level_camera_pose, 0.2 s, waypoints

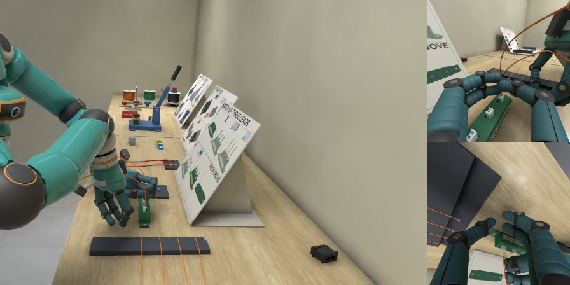R -183 404 907, 19 96 23, -76 0 65, 10, tips 0 -14 145, 12 14 146, -12 13 146. L -132 365 980, 65 0 -76, -76 4 -65, 0, tips 0 5 128, 12 -4 131, -12 -3 131. Base. Camera 435, 2 22 98, 100 -9 0
R454601477519596523424500565010t500500500i500500500m500500500 L467591495565500424424504435000t500500500i500500500m500500500 B500500500

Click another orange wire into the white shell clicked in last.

R454601480520595523424501565011m500499500 L467591495558501418418504442000t500497499i500503498m500503498
